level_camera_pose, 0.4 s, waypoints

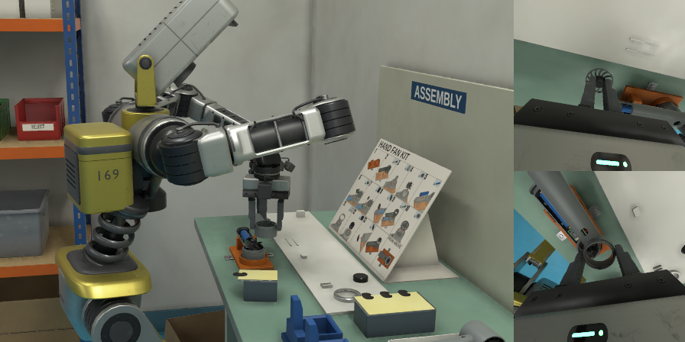R 27 500 1568, -1 100 0, 99 1 -14, 55. L 18 537 1767, 1 100 0, 21 -1 -98, 14. Base. Camera 604, 0 23 97, 100 -1 0
R507625642499600500599501486055 L504634692501600500521499402014 B500500500

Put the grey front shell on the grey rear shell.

R503627641499600500599501486051 L505634692500600500521500402009 B499500500
